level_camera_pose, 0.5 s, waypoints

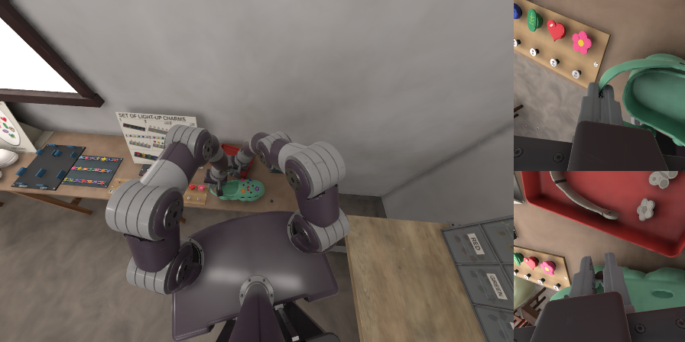R -135 806 440, -46 89 0, 89 46 2, 14. L -225 778 347, -42 91 -1, 91 42 2, 4. Base. Head -13 61. Camera 887, 0 87 48, 100 0 0
R466702360454589500589546502014 L444695337458591499591542502004 B500500500 E500500

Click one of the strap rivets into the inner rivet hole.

R462704359453588500588547502000 L444695337458591499591542502007
